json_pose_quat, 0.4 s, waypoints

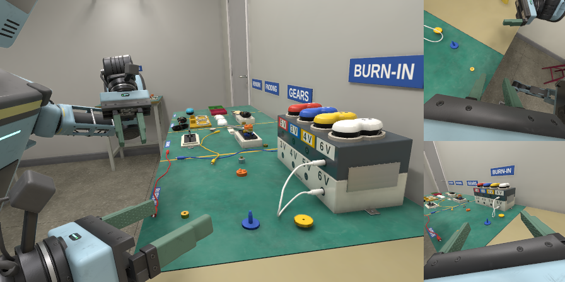R 489 -183 154, 78 62 -7, 62 -76 19, 110. L 397 104 187, 15 -66 -74, -96 -28 5, 37. Base. Camera 521 -465 333, 9 95 -29, 99 -12 -8
{"right": {"position": [0.489, -0.183, 0.154], "rotation": [0.161, -0.666, -0.303, -0.663], "gripper": 0.110}, "left": {"position": [0.397, 0.104, 0.187], "rotation": [0.236, 0.750, -0.554, 0.275], "gripper": 0.037}, "base": [0.000, 0.000, 0.000]}

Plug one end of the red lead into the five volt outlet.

{"left": {"position": [0.490, 0.188, 0.092], "rotation": [0.299, 0.591, -0.717, 0.218], "gripper": 0.030}}
